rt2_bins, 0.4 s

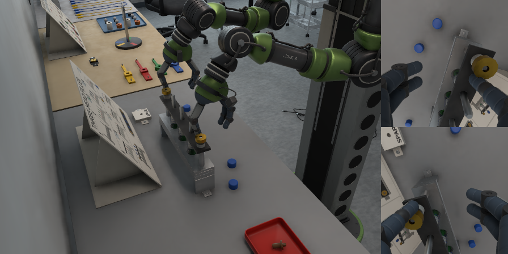R 469 -139 984, 1 0 -100, -98 20 -1, 65, tips 0 -45 145, 12 37 147, -12 38 146. L 478 114 985, 1 0 -100, 99 15 1, 63, tips 0 43 145, 12 -38 147, -12 -38 146. Base. Camera 811 803 1549, -30 -75 -59, -92 40 -5

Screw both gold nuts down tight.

0 154 133 129 128 127 128 142 128 131 128 128 128 128 128 128 128 151 143 129 128 128 128 139 128 126 128 128 128 128 128 128 128 127 128 129
